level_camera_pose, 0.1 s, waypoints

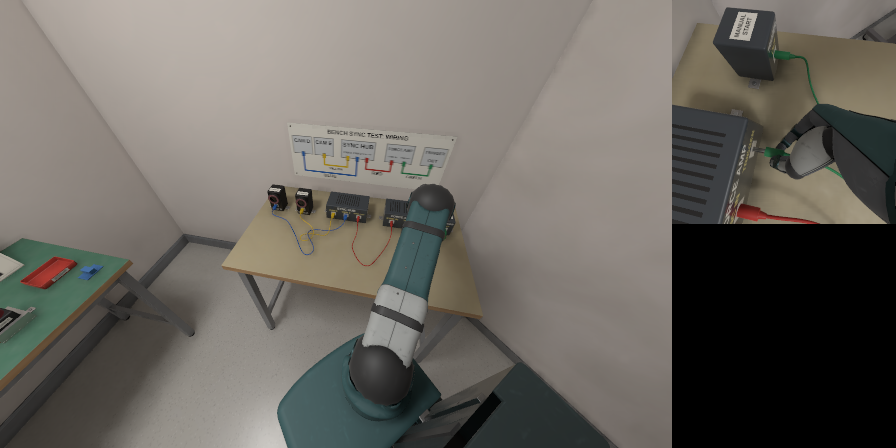R 347 767 743, -33 68 65, 69 64 -32, 1, tips 15 35 124, 16 57 126, 6 45 63. Base. Head -32 44. Camera 810, 0 70 71, 100 0 0
R587692436467568565569564468001t500500500i500500500m500500500 B500500500 E500500

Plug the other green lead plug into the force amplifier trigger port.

R587692438468568566569564467000t504525489i505474488 B499500500 E498499
